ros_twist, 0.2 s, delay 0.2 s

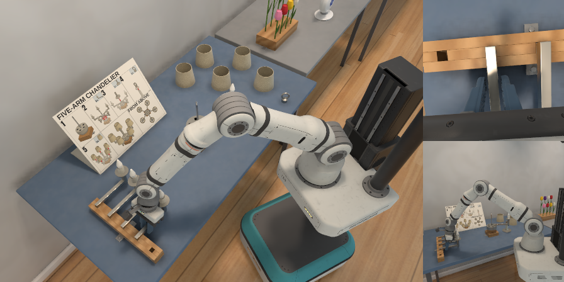R 701 -107 45, 25 13 -96, 46 -89 0, 22. Base. Camera 676 426 1157, -25 -56 -79, -90 43 -2

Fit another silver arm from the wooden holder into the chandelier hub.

twist: {linear: {x: 0.001, y: -0.002, z: 0.008}, angular: {x: 0.00, y: 0.00, z: 0.00}}
gripper: {position: 0.000}
cmd_vel: {linear: {x: 0.000, y: 0.000}, angular: {z: 0.00}}
